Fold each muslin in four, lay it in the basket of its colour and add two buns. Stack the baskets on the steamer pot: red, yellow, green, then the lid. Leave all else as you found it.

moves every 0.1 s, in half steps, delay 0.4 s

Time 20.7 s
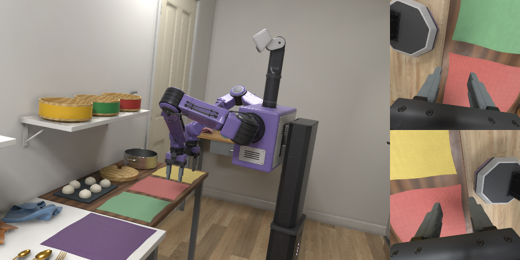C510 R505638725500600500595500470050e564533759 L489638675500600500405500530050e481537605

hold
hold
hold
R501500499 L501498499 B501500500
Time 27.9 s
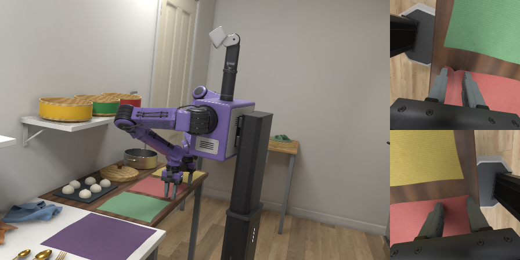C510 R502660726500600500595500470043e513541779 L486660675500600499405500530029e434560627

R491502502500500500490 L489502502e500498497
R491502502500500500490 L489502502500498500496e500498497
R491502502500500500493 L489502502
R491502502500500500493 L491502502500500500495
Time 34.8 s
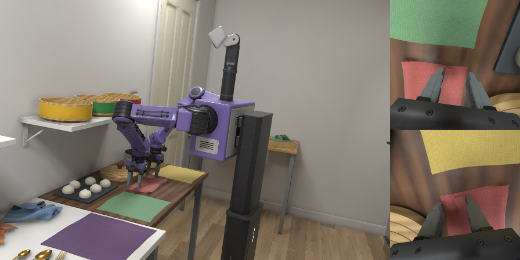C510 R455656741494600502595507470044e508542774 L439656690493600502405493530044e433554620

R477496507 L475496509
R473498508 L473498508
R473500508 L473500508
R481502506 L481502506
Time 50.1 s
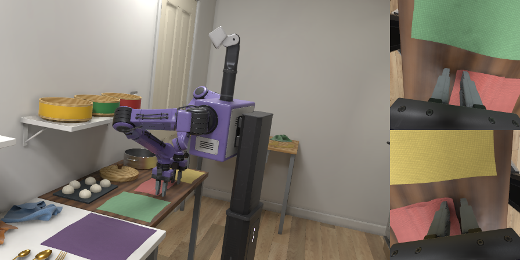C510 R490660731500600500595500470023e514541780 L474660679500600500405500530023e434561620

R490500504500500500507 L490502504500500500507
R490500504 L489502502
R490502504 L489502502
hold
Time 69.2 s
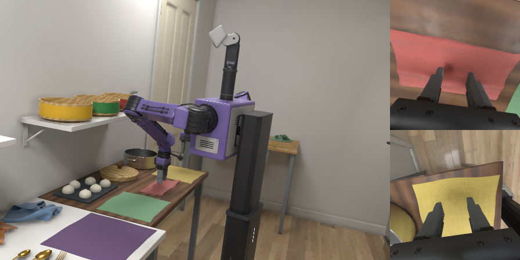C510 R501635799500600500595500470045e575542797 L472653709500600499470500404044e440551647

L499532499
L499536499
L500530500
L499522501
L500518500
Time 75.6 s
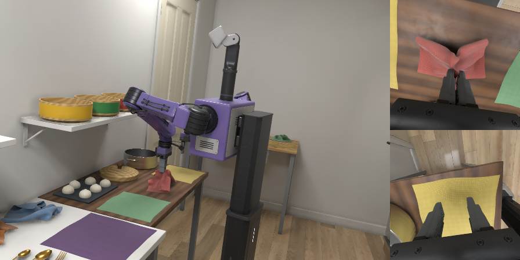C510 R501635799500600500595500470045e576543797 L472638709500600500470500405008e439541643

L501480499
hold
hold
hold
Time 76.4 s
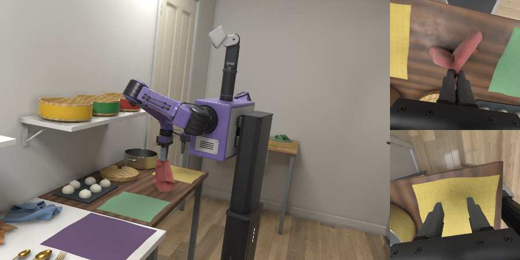C510 R501635799500600500595500470045e576543797 L472624709500600500470500405008e440533640

hold
hold
hold
L493488501
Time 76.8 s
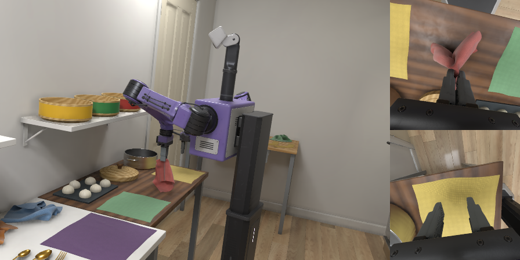C510 R501635799500600500595500470045e576543797 L472624709500600500470500405008e440533640

L484474503
L470454505
L461440508e500478476
L454434509e499478472
L450432510e501480477
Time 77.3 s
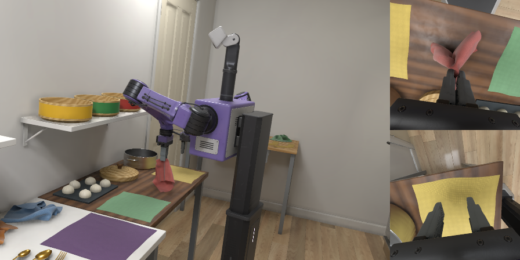C510 R501635799500600500595500470045e576543797 L471622709500600500470500405008e440532639

L446438511e502482482
L445442514e502484485
L451452512e502488490
L463464509e502492496
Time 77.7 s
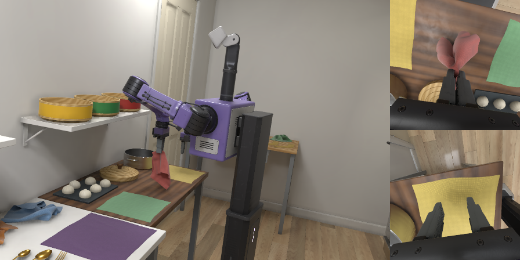C510 R501635799500600500595500470045e576543797 L465613710500600500470500405008e440529636

L477480504
hold
L497498500
hold
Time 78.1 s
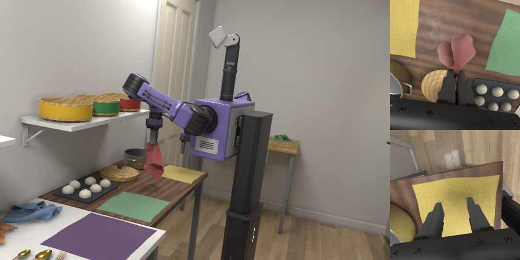C510 R501635799500600500595500470045e576543797 L456603712500600500470500405008e440527633

hold
hold
hold
hold
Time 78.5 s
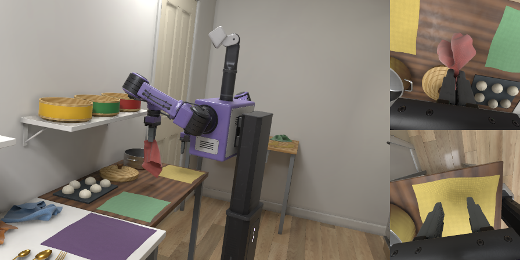C510 R501635799500600500595500470045e576543797 L454602713500600500470500405008e440526632

hold
hold
L509510498
L517522495
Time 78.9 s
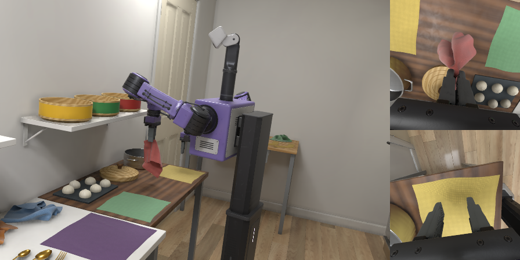C510 R501635799500600500595500470045e576543797 L454602713500600500470500405008e440526632

L529538490
L537548488
L543554485e495518510
L546556485e495522512
L548556484e495522512
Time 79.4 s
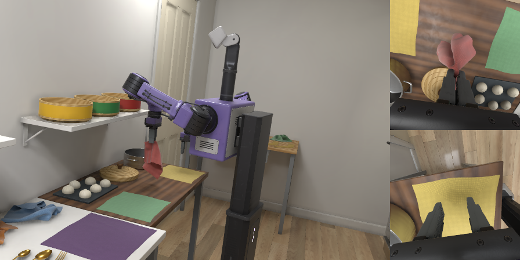C510 R501635799500600500595500470045e576543797 L455604712500600500470500405008e440526633

L546558483e498520515
L546558483e499522520
L546556485
L546556485
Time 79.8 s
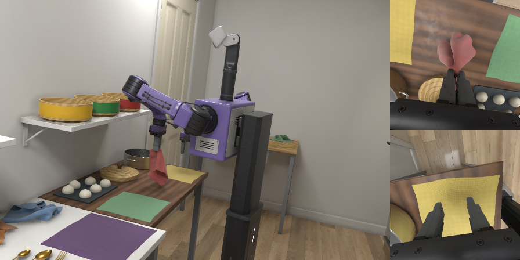C510 R501635799500600500595500470045e576542797 L463613710500600500470500405008e440529634

L546556485
L548556484e503524527
L546556485e503528527
L545556484e504530529
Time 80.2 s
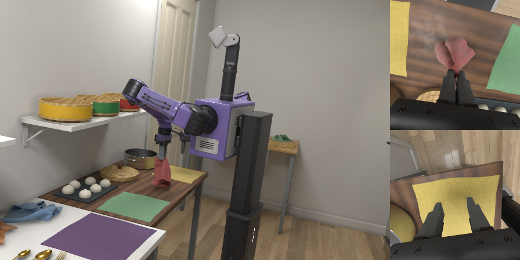C510 R501635799500600500595500470045e576542797 L471623707500600500470500405008e439532637

L545558484e507530532
L545558484e509532534
L546558485e509532534
L545556487e511534533
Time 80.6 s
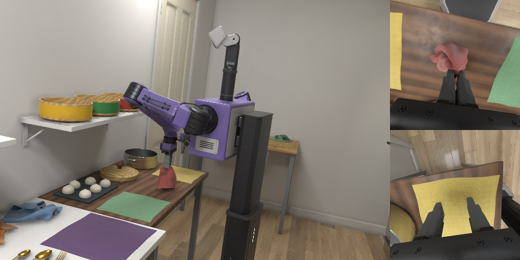C510 R501635799500600500595500470045e576542797 L479633705500600500470500405008e440536642

L545556487e512536532
Re503504500 L545558484e515542532
L543556485
R500498500 L537546488
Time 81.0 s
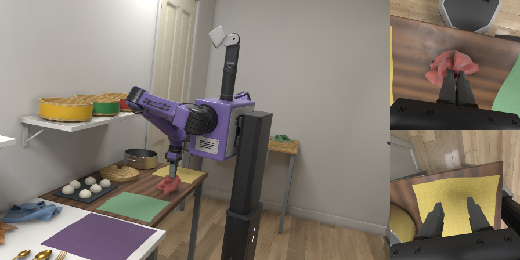C510 R501635799500600500595500470045e576542797 L487644702500600500470500405008e441542648

L529536490
L516520494
hold
L501502499
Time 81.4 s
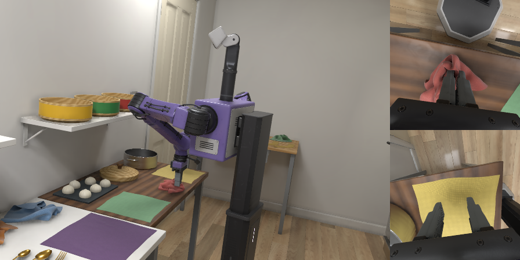C510 R501635799500600500595500470045e576543797 L495654700500600500470500405008e444548654

hold
hold
L500498500500500500510
L500498500500500500529
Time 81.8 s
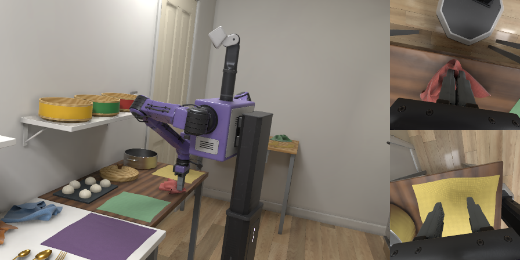C510 R501635799500600500595500470045e576543797 L498657699500600500470500405008e445551657

L500496500
L500494500500500500513
L496478498
L490464498e490474482
L481448493500506500500e485462471
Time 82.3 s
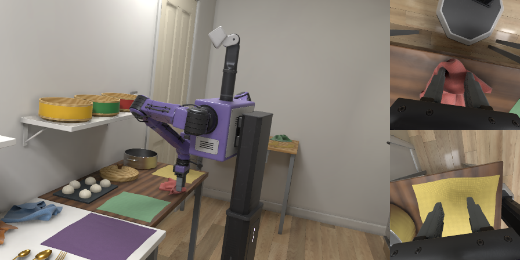C510 R501635799500600500595500470045e576543797 L498657699500600500470500405037e445551657

L472444490500514500500e481462461
L468454486500526500500e481468458
L471470483500536500500e482478462
L473482482500544500500e485490465
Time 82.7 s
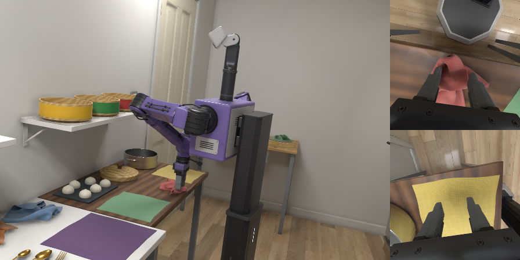C510 R501635799500600500595500470045e576543797 L497653699500600500470500405050e445549656

L470486481499546501497e484494464
L469490480499548501500
L469488480499548501500
L469488480500548500500
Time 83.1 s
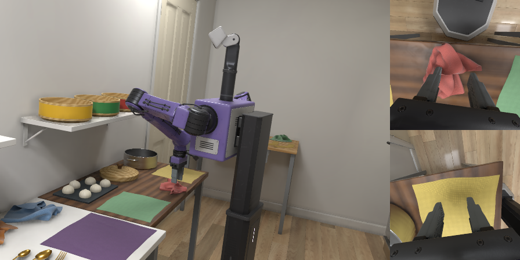C510 R501635799500600500595500470045e576543797 L492645696500600501455501411050e442543649

L469488480500546500500e487496458
L469488480500546500500e487500455
L470490479500546500500
L470488479500548500500
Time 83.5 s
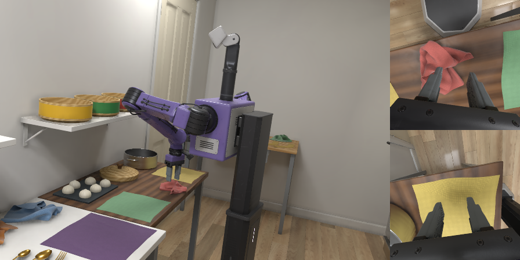C510 R501635799500600500595500470045e576542797 L486643693500600500431500428047e439542642

L470488479500548500500
L469488480499548501500e491498457
L469488480499548501497
L469490480500546500497
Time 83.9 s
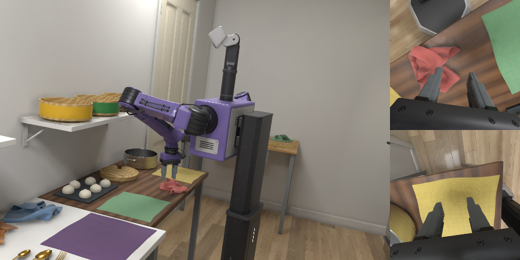C510 R501635799500600500595500470045e576543797 L481641689500600500413500450047e437541635

L467490478500546500500
L467488478500546500500
L469488480499548501500e498500459
L469488480500548500500e498504453
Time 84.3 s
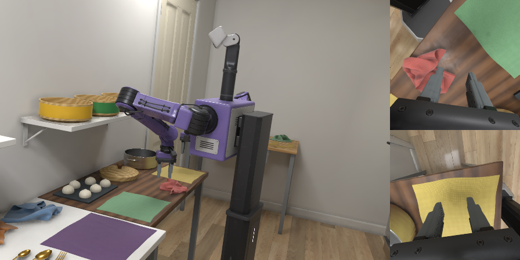C510 R501635799500600500595500470045e576542797 L475639686500600500403500477044e435541627

L471490480500546500500e499504457
L474490483500540500500e502502466
L481492488499530501500e501500477
L488496492499518501500
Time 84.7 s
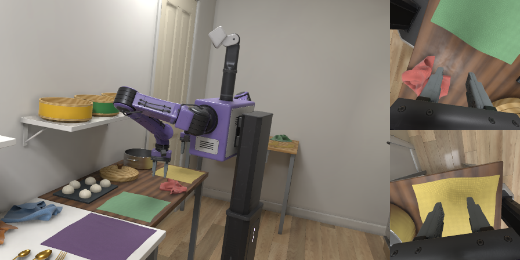C510 R501635799500600500595500470045e576542797 L470637682500600500400500506044e435540619

hold
hold
hold
R498502480 L506502500
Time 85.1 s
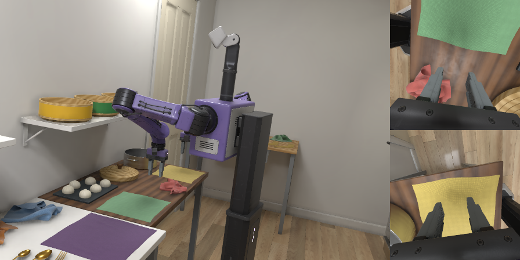C510 R501635799500600500595500470045e576543797 L466636679500600500404500528044e435541612

R496504460 L510504502
R495508429 L518510502
R492512408 L524512503
R492514392 L527516503
R490514388500500500503 L528516504501500499503
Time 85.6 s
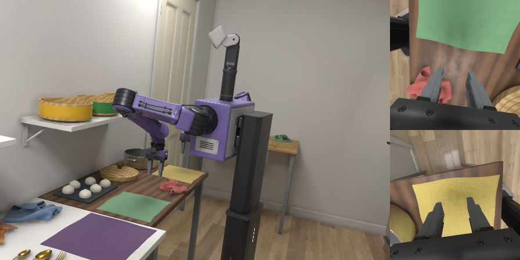C510 R501635798500600500595500470045e576543797 L465636679500600500405500530044e435541612

R490514388e435476499 L528516504
R492514389e427480496 L528516504
R492514389e418484493 L528516504500500500500
R490514390e407484487 L528516504
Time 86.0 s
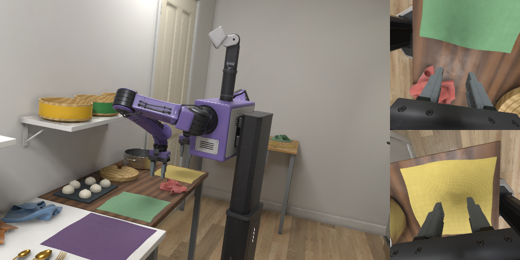C510 R500637784500600500595500470045e570539797 L469637679500600500405500530044e434541615

R489514389e403488482 L527516503
R489514389e401492476 L527516503
R490514388e397498469 L527516503
R492514389499500501503e394500460 L528514504500500500503
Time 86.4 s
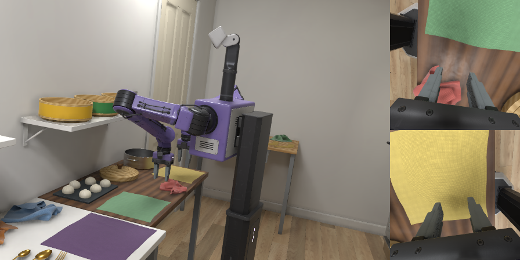C510 R498640764500600501595500470048e557535797 L474640680500600500405500530047e434543619

R492514389e395506452 L528514504
R492512392e400512445 L528514504
R492510408e418514450 L524514503
R492508429e438514458 L517510504
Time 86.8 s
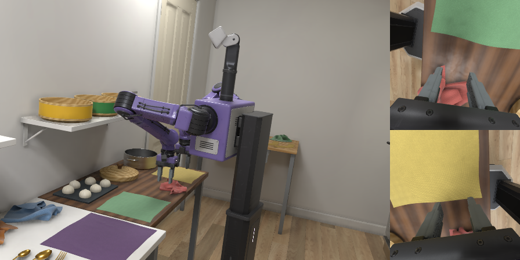C510 R497642745501600501595500470048e539533792 L479643681500600500405500530047e434545624

R495504459e467510478 L510506502
R497502481
hold
L500500500
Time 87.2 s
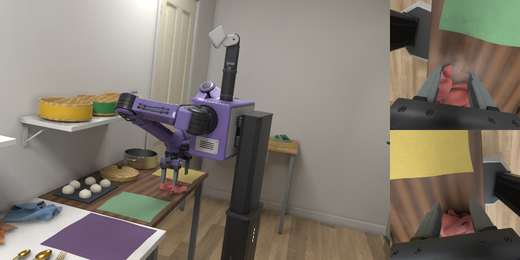C510 R495645726500600500595500470051e521534783 L483646682500600500405500530050e435547629

hold
hold
hold
L513520502500500500493
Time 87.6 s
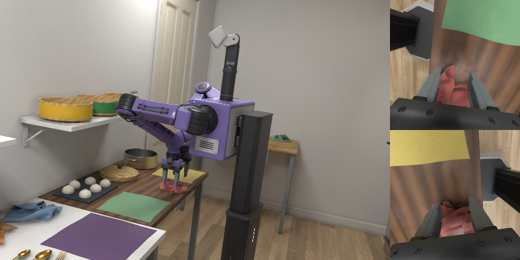C510 R495645721500600500595500470051e517535780 L485647682500600500405500530050e435548630

L522538504500500500488e504536526
L529552506e508548533
L527548506
L517540504
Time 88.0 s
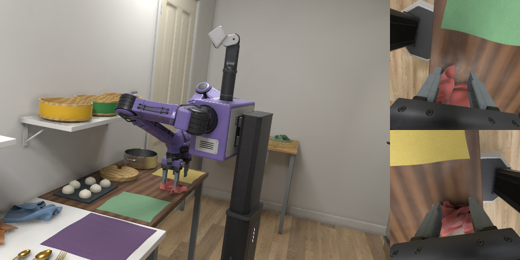C510 R495645721500600500595500470051e517535780 L484647682500600500405500530050e435548630

L508532500
L503526500
L500522500
L500514500
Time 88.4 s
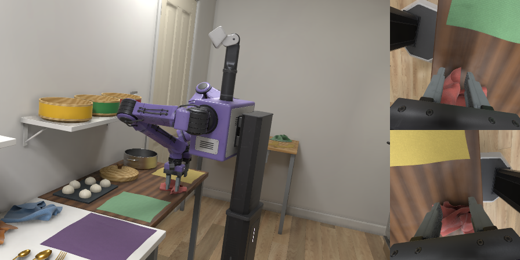C510 R495645721500600500595500470051e517535780 L489654683500600500405500530038e436555635

hold
L500502500
hold
hold
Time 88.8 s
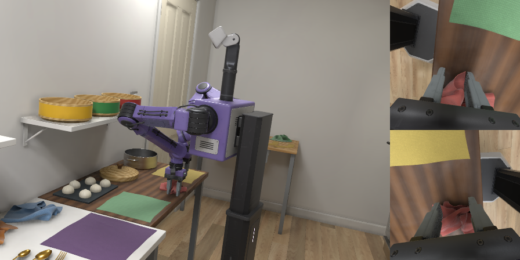C510 R495645721500600500595500470051e517535780 L490659683500600500405500530038e436558637

hold
L500502500500500500493
hold
hold
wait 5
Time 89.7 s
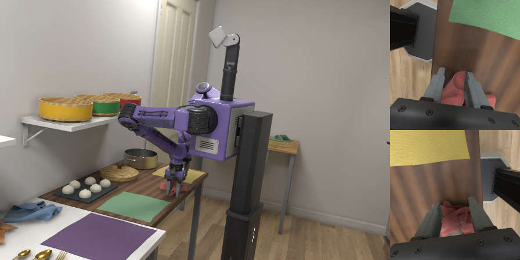C510 R495645721500600500595500470051e517535780 L490660683500600500405500530038e436559637

L500500500500500500494
hold
hold
hold
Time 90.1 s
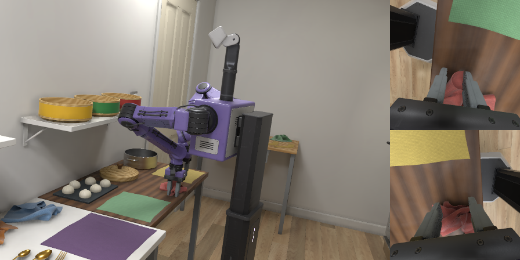C510 R495645721500600500595500470051e517535780 L490660683500600500405500530031e436559637

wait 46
L501502499500500500491
hold
hold
hold
L499500499499500499495
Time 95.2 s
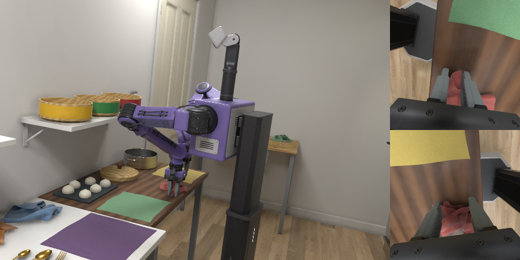C510 R495645721500600500595500470051e517535780 L489660683500600500405500530025e436559637

hold
hold
L500502500500500500500
hold
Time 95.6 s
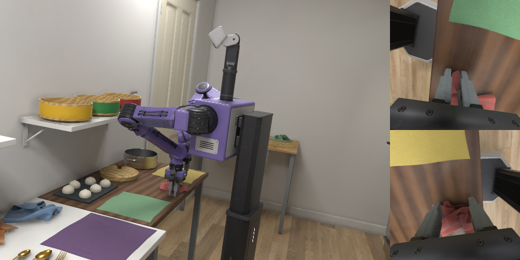C510 R495645721500600500595500470051e517535780 L490660683500600500405500530012e436559637

L500502500500500500496
hold
hold
hold
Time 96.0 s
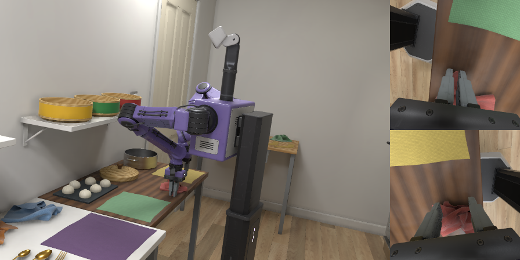C510 R495645721500600500595500470051e517535780 L489660683500600500405500530011e436559637

L500502500500500500495
hold
hold
hold
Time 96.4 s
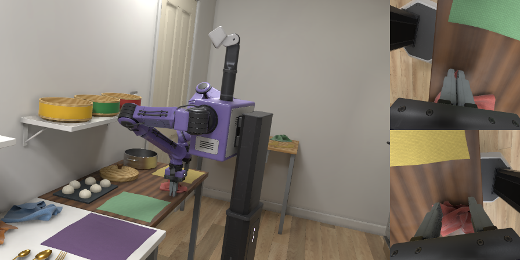C510 R495645721500600500595500470051e517535780 L489660683500600500405500530006e436559637

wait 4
L497490497
L495478494e496488487
L489460491e494474478
L485450486e490464468
L477444480
L472446474
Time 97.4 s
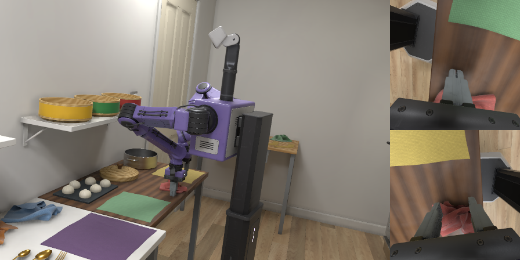C510 R495645721500600500595500470051e517535780 L489659683500600500405500530002e436558636

L468452470
L465456467
L461460465e497466428
L459460464e501470424
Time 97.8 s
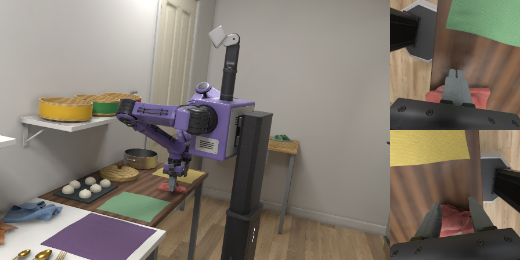C510 R495645721500600500595500470051e517535780 L487652681500600500405500530002e435553632

L459462464e505472425
L461462465e509470430
L466468471e510478440
L474476477
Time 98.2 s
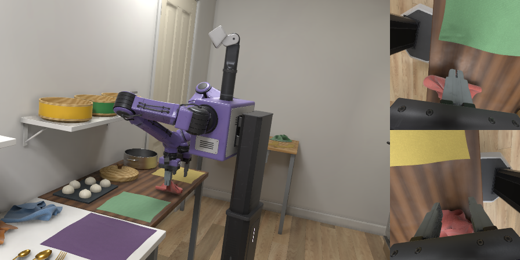C510 R495645721500600500595500470051e517535780 L481644675500600500405500530002e434545621

L485486486
hold
hold
hold
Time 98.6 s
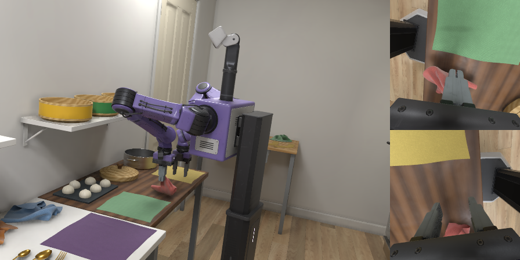C510 R495645721500600500595500470051e517535780 L474637669500600500405500530002e435540607

hold
hold
R498496507494500503500 L498486507
R495490512486500505503 L496468514
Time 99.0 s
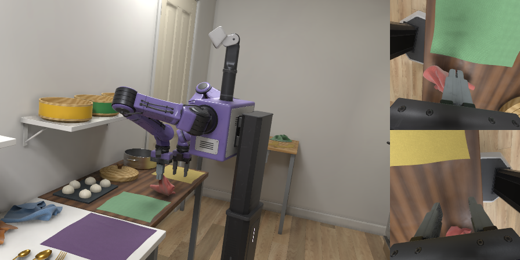C510 R495645721500600500595500470051e517535780 L472635667500600500405500530002e436539604

R492482524474500507500 L493444525
R491476529466500509504 L494428532e511460506
R490470533460500512500 L491418538e512456505
R488470532458500513503 L491414538e514456504
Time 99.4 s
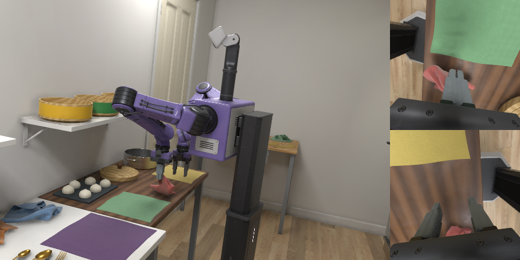C510 R494645721499600497595500470052e520535783 L472633668500600500405500530002e436538604

R484468530458500513500 L490414536e515456505
R482470527460500515500 L490414536e517456507
R479470524461500513500 L491414535e517456507
R479472522463500512500 L491412535e518458508
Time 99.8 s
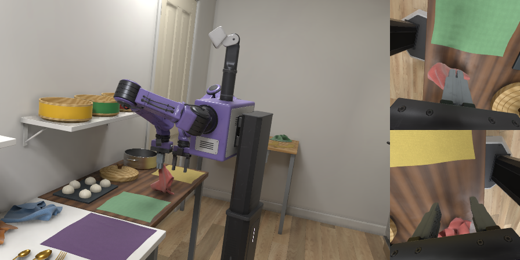C510 R493641726494597478595499470059e534537791 L470622673500600500405500530002e438532605

R478474517464500511500 L491410535e518460508
R478474514465500512500 L493408534e519460510
R478476512467500511500 L491408532e519462510
R477476510467500511500 L491408532e522462510
